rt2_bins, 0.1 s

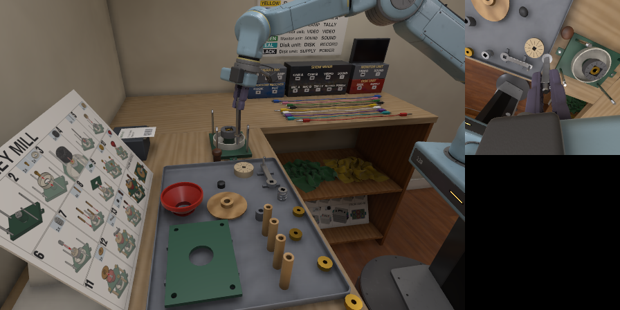R 752 21 206, 16 19 -97, 75 -67 0, 9. Camera 710 713 451, 8 -86 -50, -100 -9 0

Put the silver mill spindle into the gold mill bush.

0 135 108 131 128 128 106 229
